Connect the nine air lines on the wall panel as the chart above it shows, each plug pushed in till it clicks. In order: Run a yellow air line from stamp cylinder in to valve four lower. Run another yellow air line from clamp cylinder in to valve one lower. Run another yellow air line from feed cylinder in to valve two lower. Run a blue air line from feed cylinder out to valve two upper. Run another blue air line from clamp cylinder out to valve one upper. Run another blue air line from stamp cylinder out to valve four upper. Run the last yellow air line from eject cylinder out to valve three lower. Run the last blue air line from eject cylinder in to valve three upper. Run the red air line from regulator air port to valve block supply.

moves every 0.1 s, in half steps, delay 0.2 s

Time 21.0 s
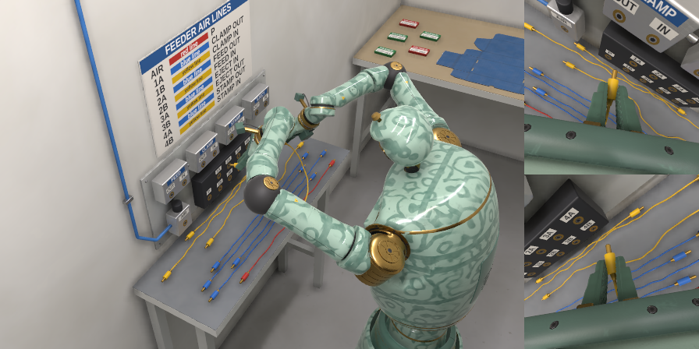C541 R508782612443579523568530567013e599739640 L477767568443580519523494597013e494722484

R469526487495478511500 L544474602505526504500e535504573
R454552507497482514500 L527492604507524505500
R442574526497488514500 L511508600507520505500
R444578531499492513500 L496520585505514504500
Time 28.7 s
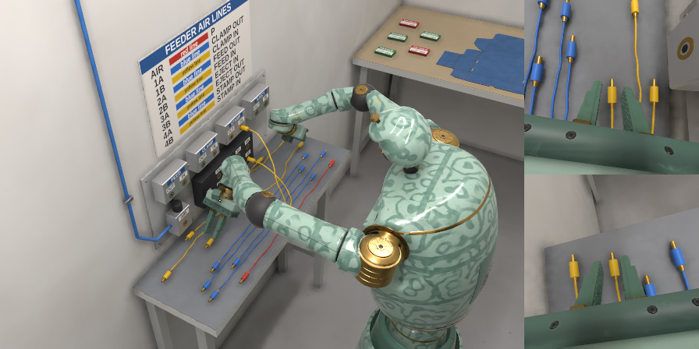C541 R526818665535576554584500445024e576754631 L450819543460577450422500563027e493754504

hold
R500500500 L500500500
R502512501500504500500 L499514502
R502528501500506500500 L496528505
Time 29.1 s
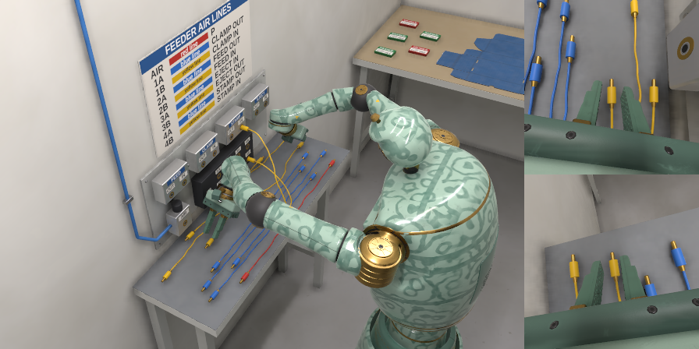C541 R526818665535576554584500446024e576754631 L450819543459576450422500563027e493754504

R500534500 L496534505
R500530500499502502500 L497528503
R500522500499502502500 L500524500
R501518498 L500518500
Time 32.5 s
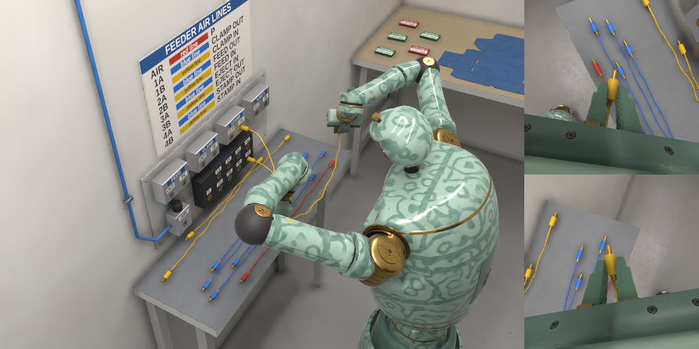C541 R557788636490586550599509505013e626736643 L487788521452586484469500595013e489725462

R429452441492468514500 L477444530505530498500
R418466430497472514500 L476456533505526504500
R413478423498474514500 L477466536504524506500
R412482419498474514500 L479470537503524508500
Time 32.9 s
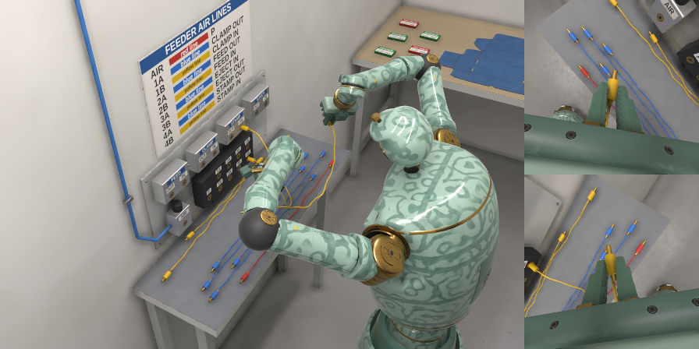C541 R545775627471588538594519529013e623732642 L483774526454589498491497600013e492721455

R415484418497474514500 L478472538503522508500
R414484419498476514500 L479472537503522508500
R414484419498476514500 L479472537503522508500
R413484417498476514500 L479472537505522509500
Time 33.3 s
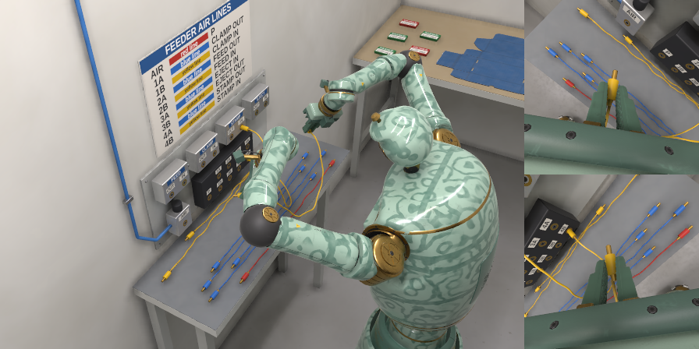C541 R526770610457585530585527546013e607728638 L478767534450586509508495600013e493719457

R415484418498476514500 L480472537505522509500
R414486419498476514500 L480472537503522508500
R412490421498476514500 L480472539503522508500
R412500425498476514500 L480476544503522508500
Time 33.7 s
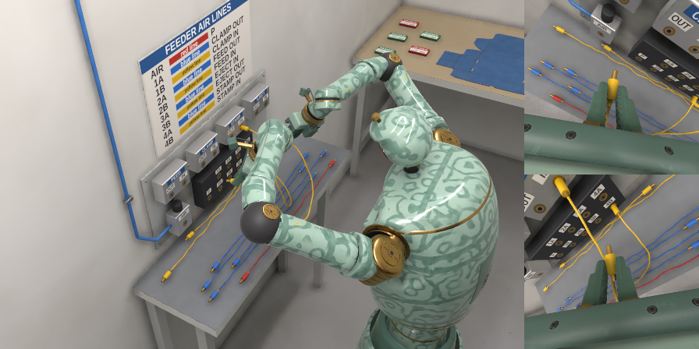C541 R508767593444580520572535559013e590727632 L473761542448583519525493597013e493719459

R416528442498478514500 L485486552506520507500
R422558464496482516500 L490498561506518507500
R435584491497488514500 L496510563504514506500
R446598510497492512500 L499518560505512504500
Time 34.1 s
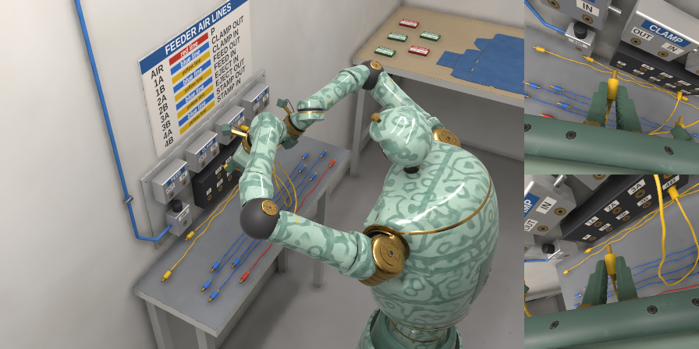C541 R489767577434575509557542570013e576730624 L469757552448580529540493591013e492720463

R456604519498492510500 L501522556505508504500
R458602519498494510500 L501522555503508503500
R460590514499496508500 L497526550503506503500
R460576503 L489530543
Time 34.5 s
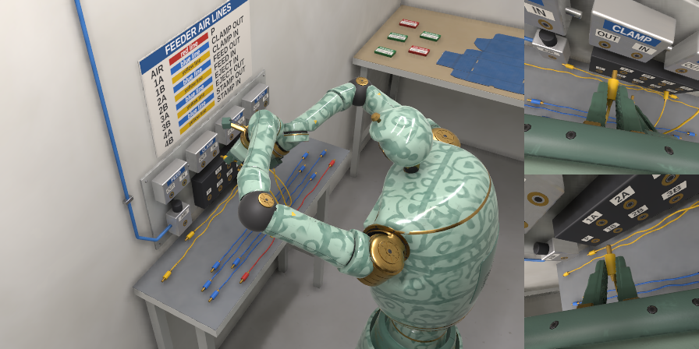C541 R477786577428569502548548574013e570746625 L468761565448577536548492587013e491723472

R466558495501500503500 L485528533
R473542493 L486524523
R484522496 L493514512
R496506498
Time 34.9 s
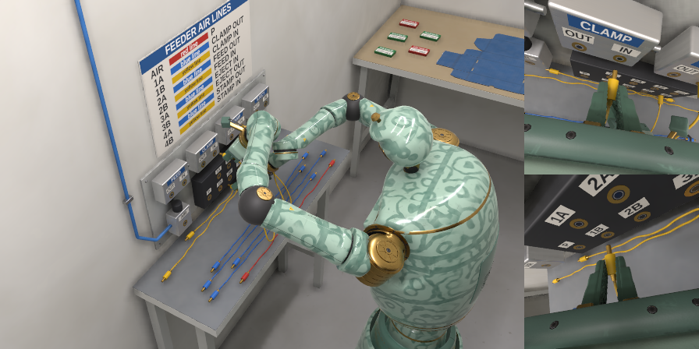C541 R468802579425567500545550574013e566757622 L466767574448576538551491586013e491727480

hold
hold
hold
R500500500
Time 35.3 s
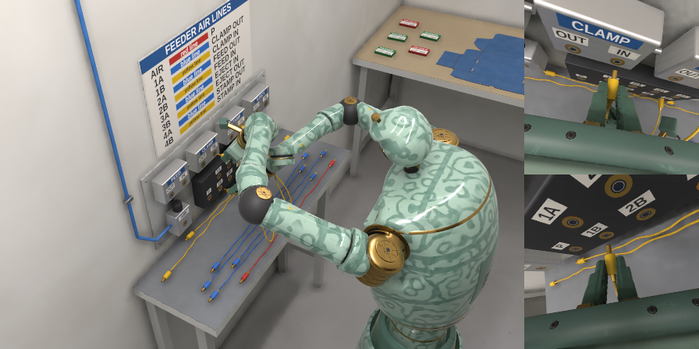C541 R466805578425566500545550574013e564759621 L465769576448576539551491586013e490728482

hold
hold
R494500504 L495500502
R484502508500502500500 L488502508499502497500
R481502510 L485502511
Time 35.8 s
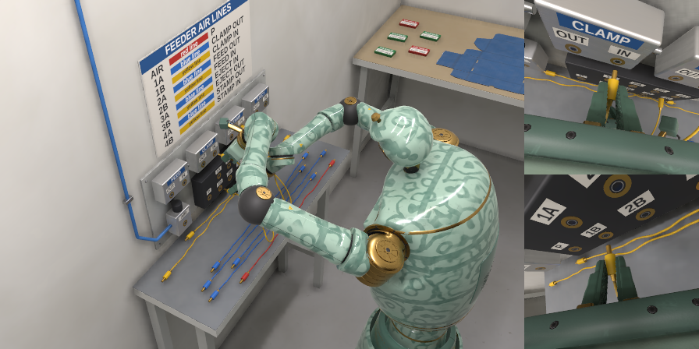C541 R465806578425566501545550574013e564759621 L465769576448576539551491586013e490728482

R484500508 L485500509500500500500
R486498507 L488498508
R485498509501500503500 L488498508
L489500506
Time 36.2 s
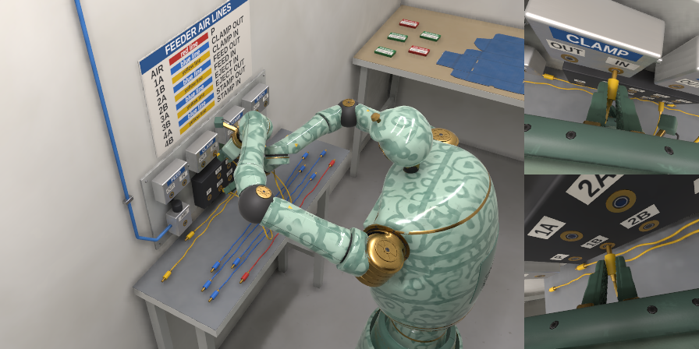C541 R462806580425566501545550574013e563760619 L461769578449577538551491585013e490730484

R494500504 L492500503
hold
hold
R491502507 L491500505501500503500
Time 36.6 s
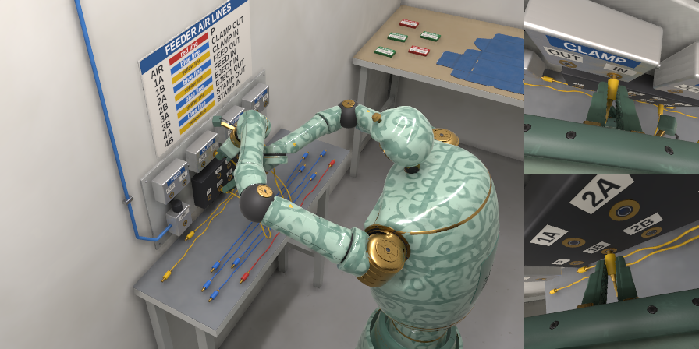C541 R460806581425566501545550574013e562761618 L460769579449577538551491585013e491730485

R483502510501502503500 L484500508503500503500
R479502513503504503500 L479500513504500506500
R477502514 L475500514
R480502511 L480500511
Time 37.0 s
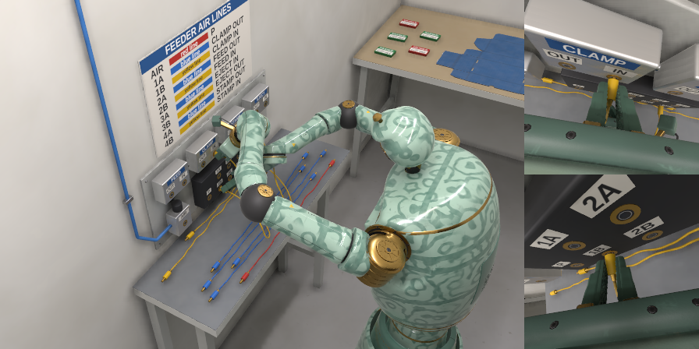C541 R459806581424565502545550574013e562761618 L459769580448576539551491585013e491730485

R480502511502502505500
hold
hold
R491502507499500502500 L490500504501500503500
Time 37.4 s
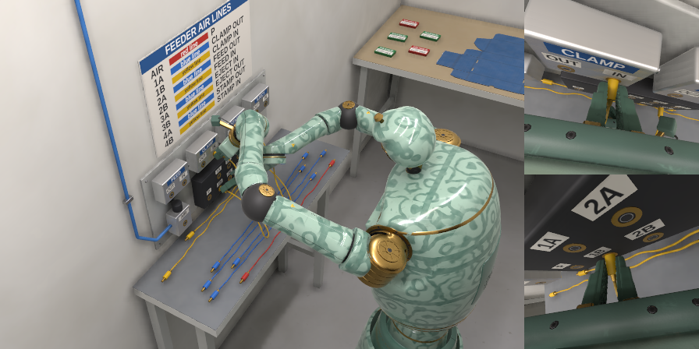C541 R459806582424566502545550574013e561761617 L459769580448576538551492585013e491731486

R497500503498498499511 L497498501500500500511
R499500502 L498498499501500498500
hold
R503498499500500500500 L503498499
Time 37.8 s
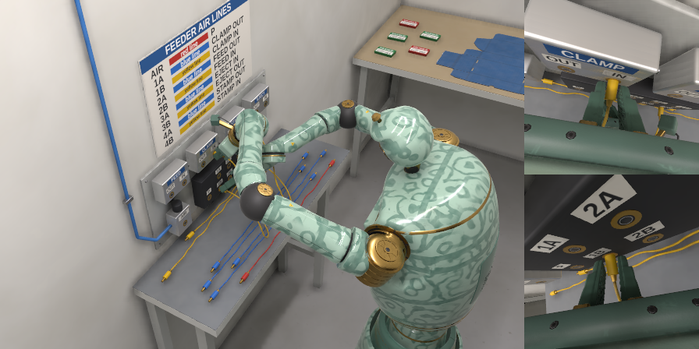C541 R459806582425566501545550574024e562761618 L458769580449577538551492585024e491730486

R507494499 L506496496
R522486494 L513490484
R540474486501502498500 L521480465e494490467
R552444478504504495500 L519468437498500499500
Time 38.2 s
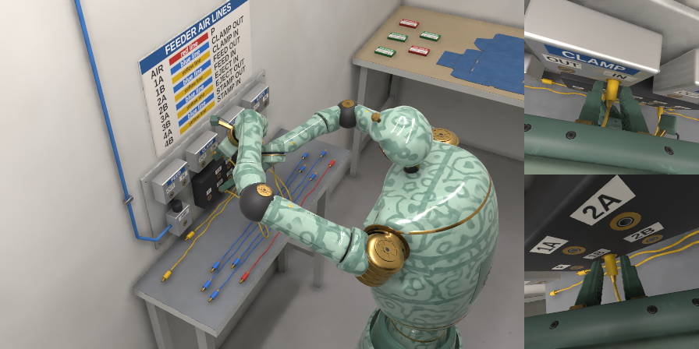C541 R459806582425566501545550574024e562760618 L459769580449577538551491585024e491730486

R557420471506506492500 L512466412496498498500
R557410467506508490500e505426498 L505468398495498496500
R554408468506510490500 L505472398493498495496
R555408471507510488500 L515488400493498495500
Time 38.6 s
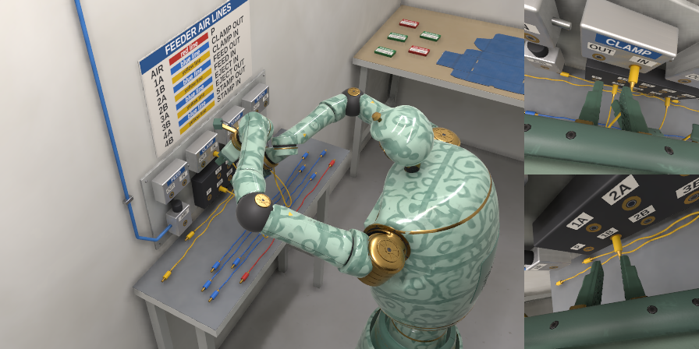C541 R470793577428569505549546574024e565751621 L462763565449578537551492586024e490727474

R559406477507510488500 L529508404493496497492
R569424506508516486500 L544538419492494499500
R572450547509522482500 L555562440492494499495
R564484580508524481500 L559576455492494499500
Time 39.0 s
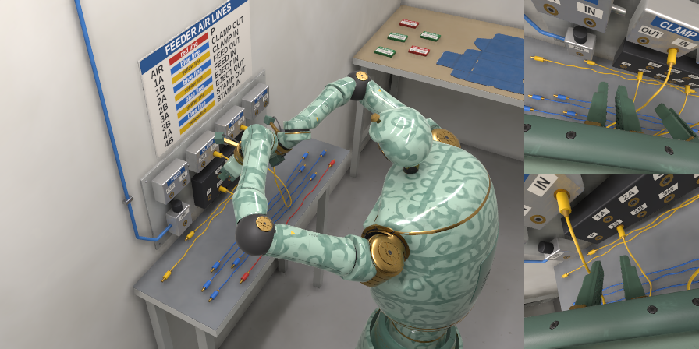C541 R483774572434574514558539572024e567734618 L466762544450580533549495587012e490725455

R555510598506524485503 L559580461492494499495
R552524606506526485500 L554584464494494500500
R551526607506526485500 L548588468496494500500
R552526606508526486500 L542592472499496502500
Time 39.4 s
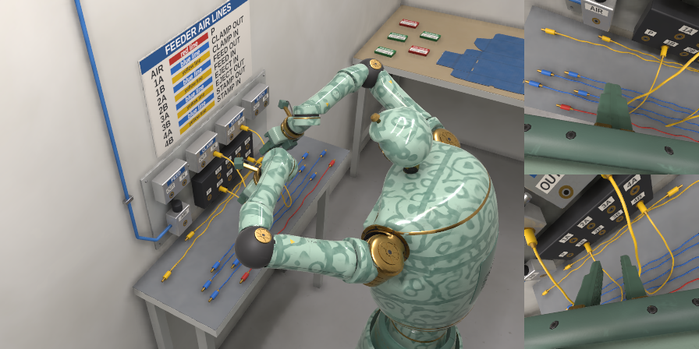C541 R495772589446579528573528562027e576726622 L478778535449582527545499589000e490728449

R552526606508524486500 L538594477501496503500
R550524605508524486500 L535596478501496503500
R550524605506526485500e535514525 L532596481500496504500
R551524603506526485500e536512523 L521596487500496504500
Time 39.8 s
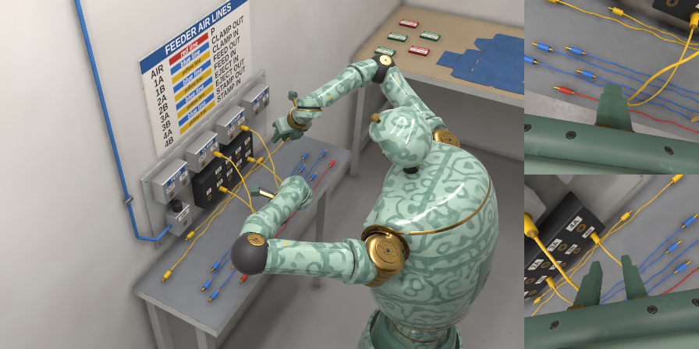C541 R506778612461582541586517549027e586726629 L487798529447581525542500591000e487735450

R552526606508524486500 L503590499501496503500e492522546
R549530602509526489500 L466560521501498503500e496502535
R546540599508530490500 L431526541
R538550591507534492500 L412506551
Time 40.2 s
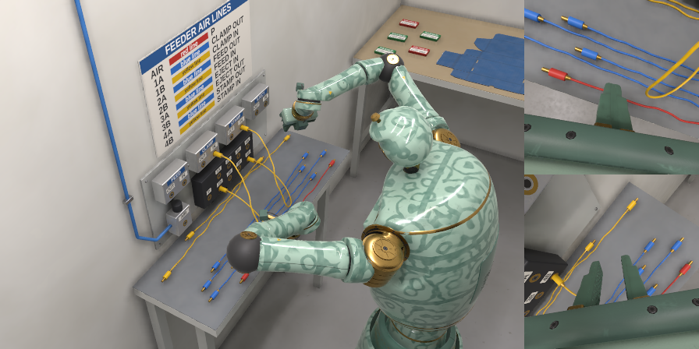C541 R516783635477583551594506533027e594728635 L489818527444579524540500592000e484743458

R529558581509538495500 L409498553
R524564568508538497500 L409496553
R519568560510538497500 L408498555502500501500
R516570556509538499500 L408498555503502503500
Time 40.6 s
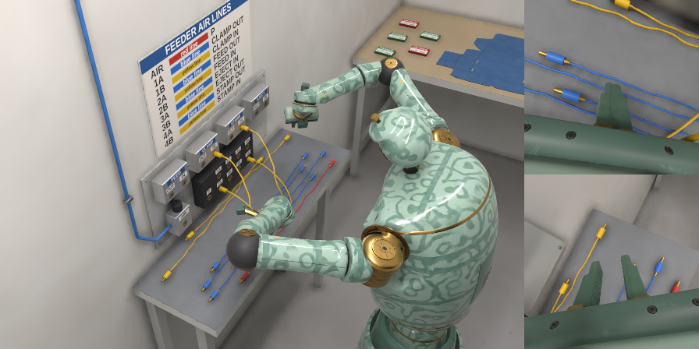C541 R524795654496581558600500507027e596733637 L471820538443579524539501592000e483745462

R509570558509538499500 L409498553504508506500
R482564560506530500500 L409496553505514509500
R453556556504522500500 L412496551506518511500
R446540543504512502500 L429498540507516509500
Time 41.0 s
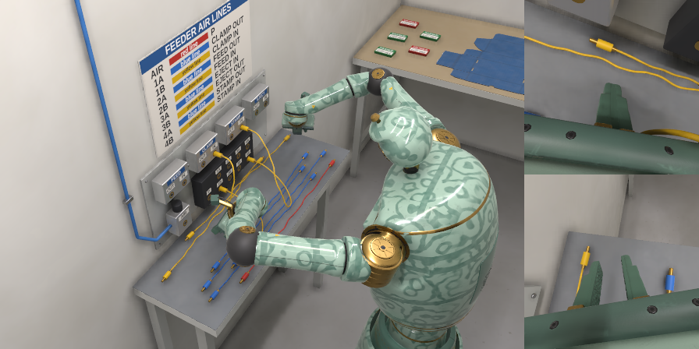C541 R526810667514578561598499479027e588742637 L451821550442577527542501591000e483748468

R454524527504504502500 L452496528505510509500
R475508514 L477494514504506506500
L493494506
hold
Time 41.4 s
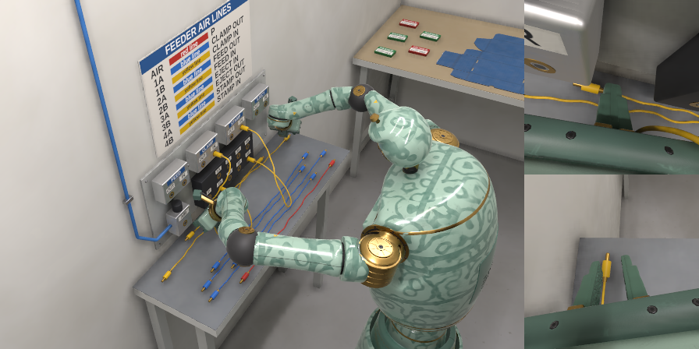C541 R516818675519576562596500470027e574753630 L438821558440572535551501586000e483753472

R499498497500500500500
hold
hold
hold
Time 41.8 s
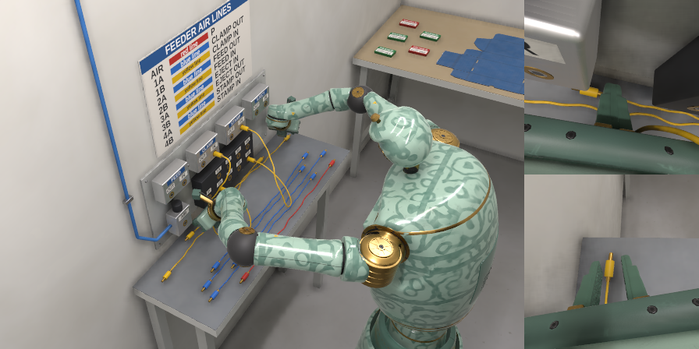C541 R516818675519576562596500471027e573754629 L437821558440572536551500586000e483754472

hold
hold
L502498501
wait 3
R497514503500502500500
R493528506500506500500
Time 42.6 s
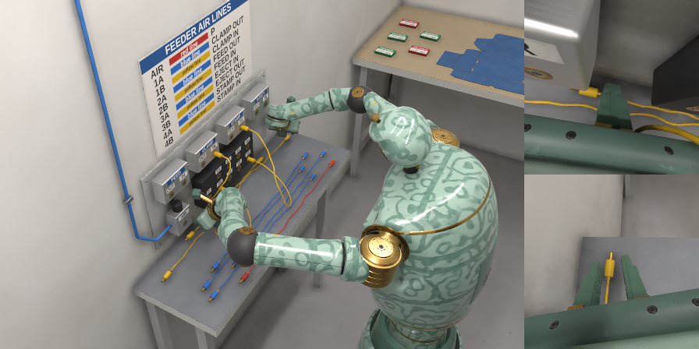C541 R515818675519576562596500471027e573754629 L438821558440572536551500586000e483754472

R491532505500506500500
R494530504
R497526501499502502500
R500518500
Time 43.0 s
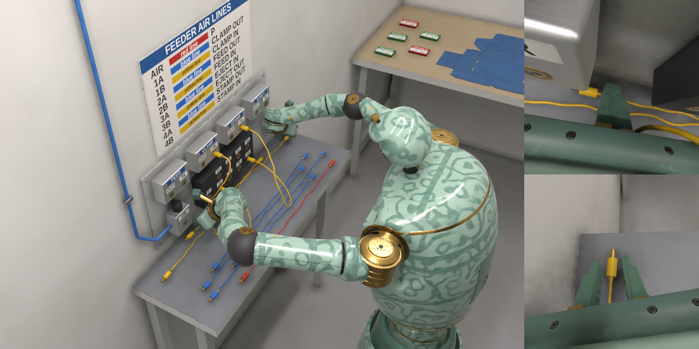C541 R514823676521576561595500468027e570758626 L437821558440572536551500586000e483754472

R500510500
hold
hold
R503498499500500500473
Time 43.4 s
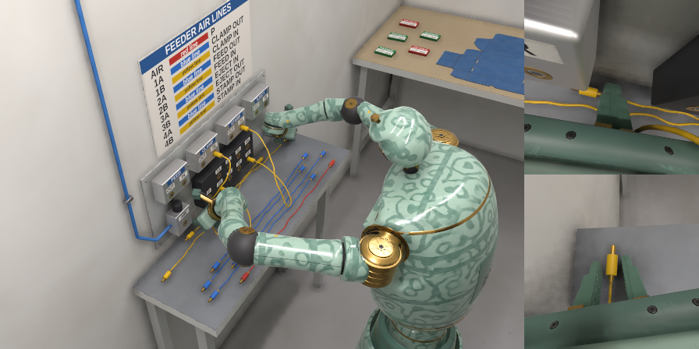C541 R514827677521577560594500467027e568762625 L438821558440572536551500586000e483754472

hold
hold
hold
hold
hold
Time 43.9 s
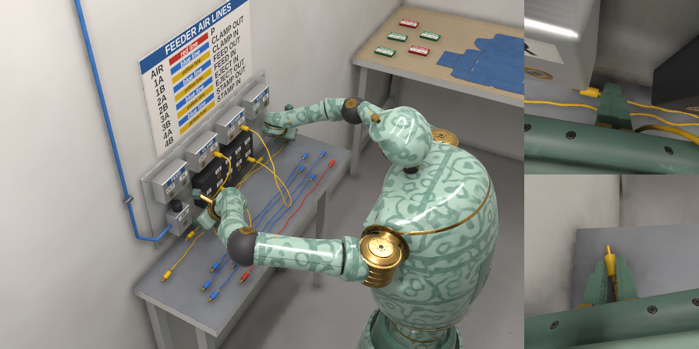C541 R514827677521577560594500467013e568762625 L438821558440572536551500586000e483754472

R504486495 L501498477498498495500
R510472491 L500500452496494490500
R515460485 L496500425495492487500
R517456479 L490500407492490484500
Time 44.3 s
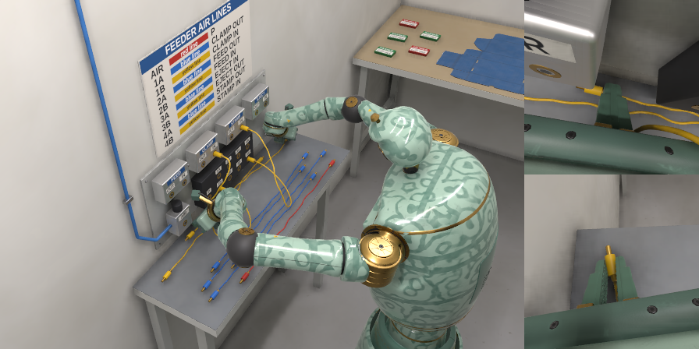C541 R514825676521577561594500467013e569761626 L437821555442574534550500586000e483753471

R519454475 L476500401490488481500
R521454476 L461502404489488478500
R520454478 L452500411491488479500
R518454477 L452500418492488482500
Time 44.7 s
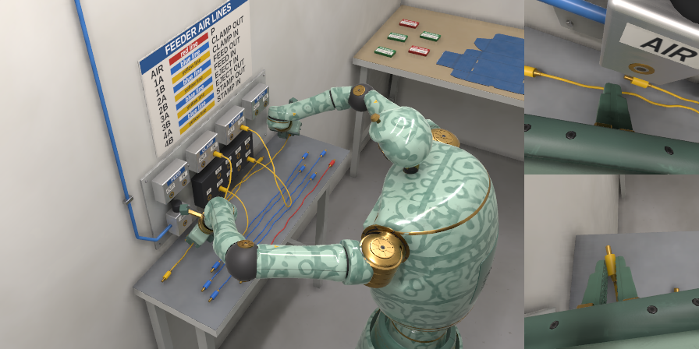C541 R518816672521577561594500467013e574752629 L434821536449582525543499590000e483750458

R515460480 L462500435493492486500
R512470486 L473498454495494491500
R507484492 L486498477
L497498492498498499500
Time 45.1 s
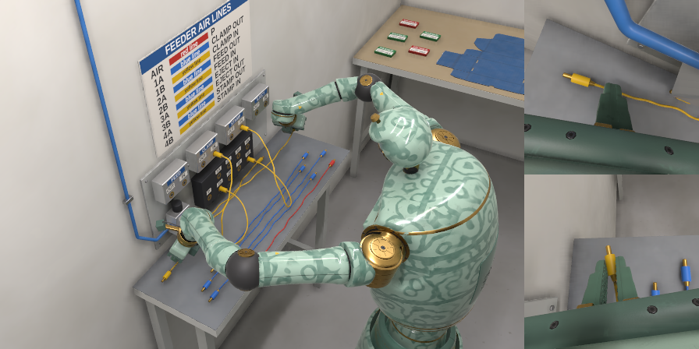C541 R521808667521577561594500467013e578744631 L424821520458589517537499593000e483750451

hold
hold
L500498500500500500500
hold
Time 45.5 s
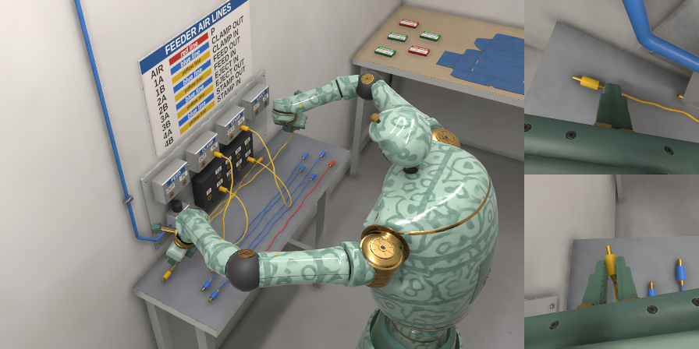C541 R522806667521577560594500467013e579743632 L423821518459590516536500593000e484750451

hold
L502500501
L494510504
L485522509
L484528513
